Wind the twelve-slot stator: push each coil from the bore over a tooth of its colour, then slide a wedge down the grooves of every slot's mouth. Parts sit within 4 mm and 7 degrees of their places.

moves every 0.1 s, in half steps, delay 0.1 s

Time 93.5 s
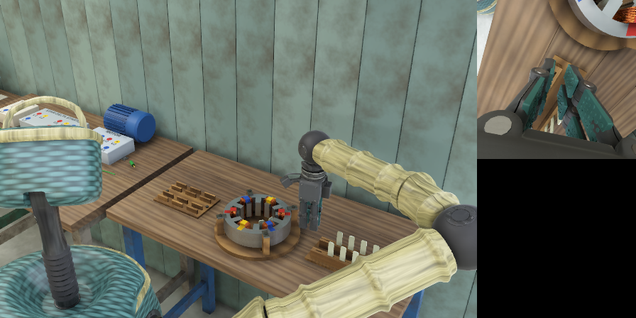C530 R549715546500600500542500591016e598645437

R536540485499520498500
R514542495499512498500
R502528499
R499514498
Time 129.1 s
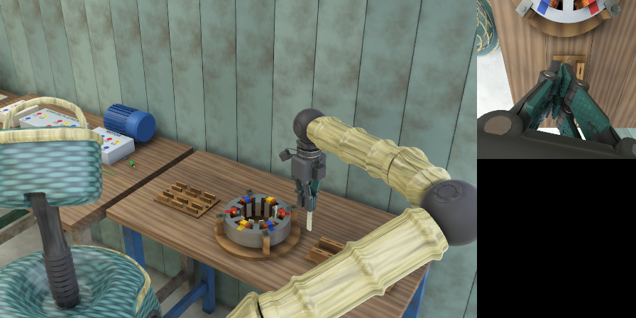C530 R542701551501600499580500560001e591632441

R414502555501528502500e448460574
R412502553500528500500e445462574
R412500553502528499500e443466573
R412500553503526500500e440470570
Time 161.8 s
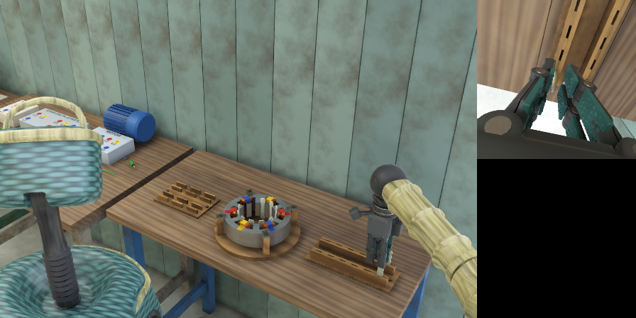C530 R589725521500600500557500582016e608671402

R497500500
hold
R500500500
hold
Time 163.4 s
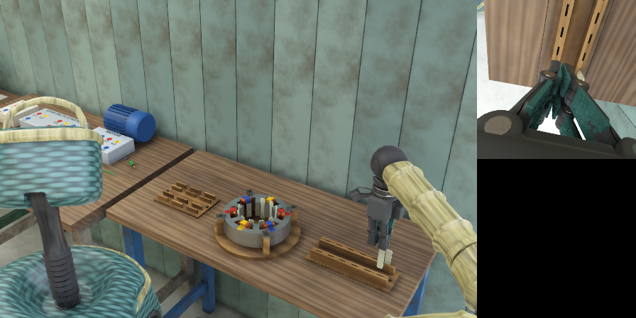C530 R586709524501600500568500573001e606660407

R442464549500536500500
R438476551501536502500
R438484554501536502500
R438492554501536502500e473444560
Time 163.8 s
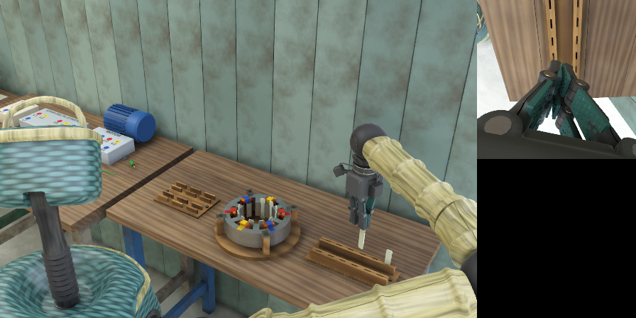C530 R575702533501600499584500555001e602647417

R437496553503536500500e473454560
R437498553502538499500e469452561
R437498553501538502500e467452562
R437500553501536502500e464456562
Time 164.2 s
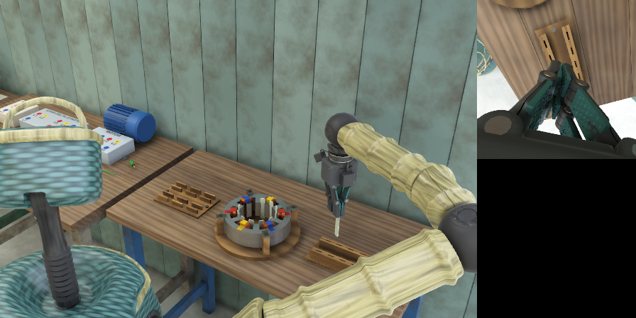C530 R562701545501600499596499529001e595635431

R438500551500536500500e461458562
R438500551502536499500e461462562
R437500553503536500500
R437500550501536502500
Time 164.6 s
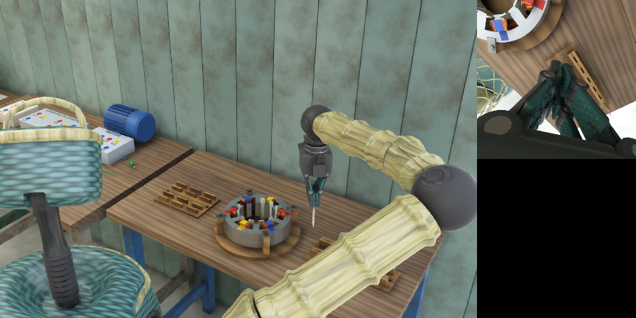C530 R548701557501600499600499501001e586625446

R437500550501536502500
R438500551503536500500e453474558
R437498550502536499500e452478559
R437498550500536500500
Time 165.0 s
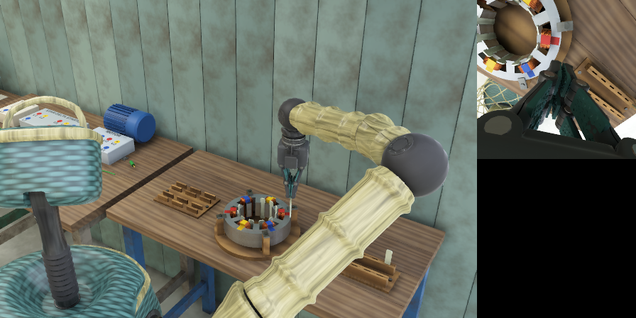C530 R534701568501600499596499473001e575617459

R437500550501536502500
R437500550503536500500
R439500549502536499500e445484554
R438500547500536500500
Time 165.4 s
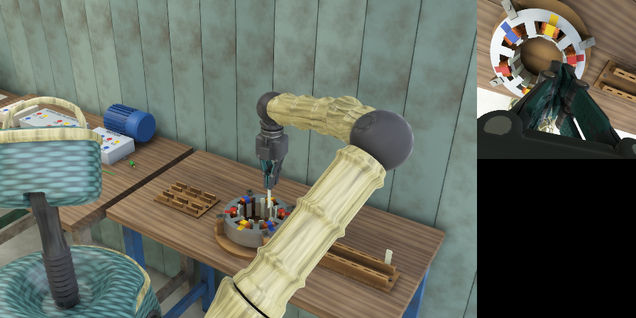C530 R521701580501600499585499447001e563612473

R441504545501534502500
R450512537503530500500
R465520526502522499500
R482522513500512500500e486506521
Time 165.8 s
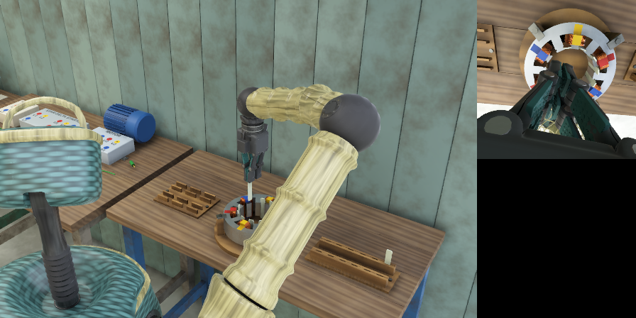C530 R508703590501600499568499427001e550609484

R495520504e503510510
hold
hold
R497498500
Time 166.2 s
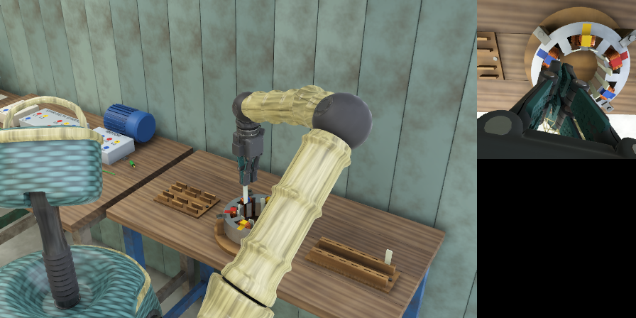C530 R506707592501600499564499423001e549610487

hold
hold
hold
hold
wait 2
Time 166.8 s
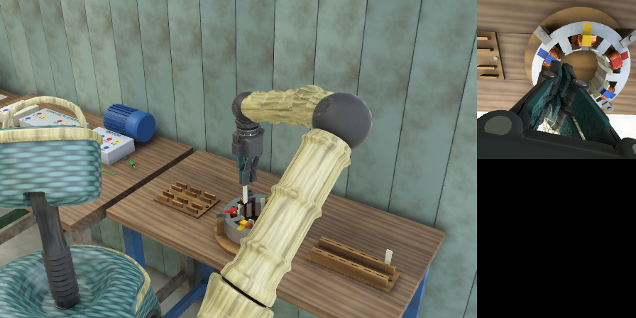C530 R506707592501600499565499424001e549610487

R494504502
R492508503
R496512501
R500516497
R500522497
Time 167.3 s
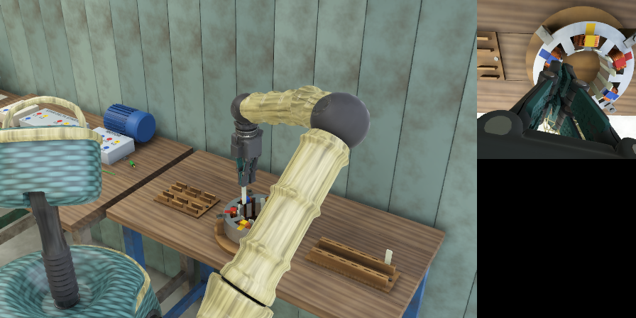C530 R505708592501600499564499424001e548610488

R500528500
R498536501e504516509
R500538500e506518511
R502538499e504514509
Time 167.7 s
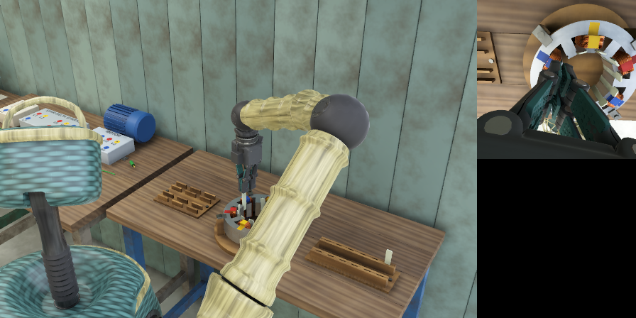C530 R505714592501600499564499424001e548613490

R499532498e502510509
R497524500e500508507
R500514500
R500506500
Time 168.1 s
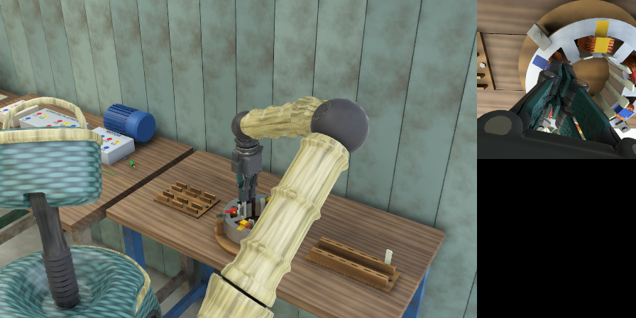C530 R505722592501600499565499424001e549615492

hold
hold
R500500500500500500510
R500500500
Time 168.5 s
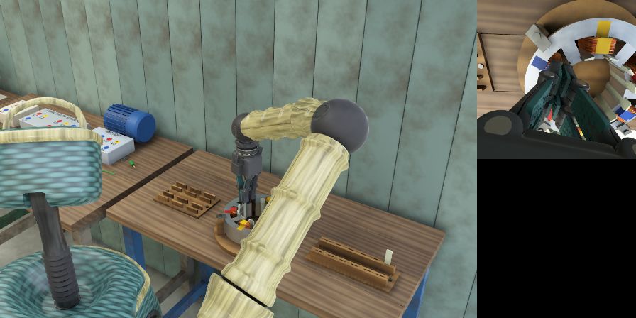C530 R505723592501600499565499424001e549616492

hold
hold
R497498500
R499488498502496499500
